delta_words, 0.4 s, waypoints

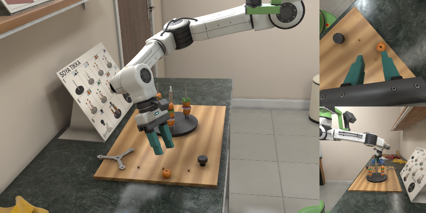R -23 579 998, 29 92 -26, -68 1 -73, 39. Base. Camera 1494, -2 41 91, 100 6 0

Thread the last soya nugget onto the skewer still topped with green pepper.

R right 1 down 14 near 33 cw 3 B500500500
